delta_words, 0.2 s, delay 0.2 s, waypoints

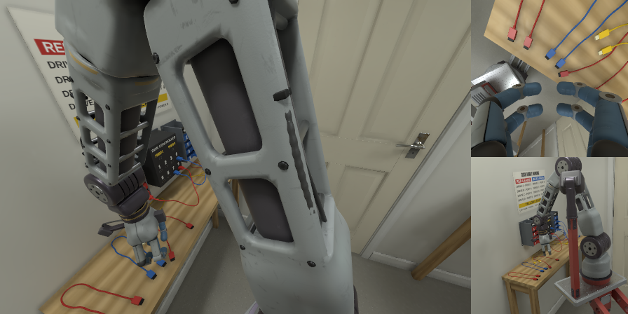R -218 462 274, 8 100 3, -31 0 95, 21, tips 18 -18 131, 18 18 130, -18 18 130, -18 -18 130. Base. Camera 1414, 0 51 86, 100 0 0

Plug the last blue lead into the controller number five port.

R left 7 down 35 near 7 cw 23 open 1t500499499i500500500m500500500r500500500 B500500500
